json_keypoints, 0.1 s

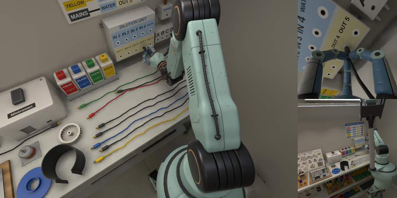R 616 -181 131, 100 0 -7, -7 -1 -100, 6, tips 0 -10 133, 10 6 133, -10 6 133. Base. Head -32 58. Camera 28 173 695, 45 -28 -85, -53 -85 0
{"arm": {"points": [496.8, -180.4, 139.3, 617.4, -180.8, 143.9, 615.6, -181.0, 117.8], "thumb": [0.0, -9.6, 132.5], "index": [10.5, 5.8, 132.5], "middle": [-10.0, 6.0, 132.6]}, "base": [0.0, 0.0, 0.000], "head": [-0.557, 1.011]}

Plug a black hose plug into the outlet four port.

{"arm": {"points": [497.0, -180.3, 139.4, 617.4, -180.7, 141.0, 616.0, -180.9, 121.1], "thumb": [0.0, -4.6, 132.5], "index": [6.5, 3.8, 132.5], "middle": [-6.5, 3.5, 132.3]}, "base": [0.1, 0.0, 0.000]}
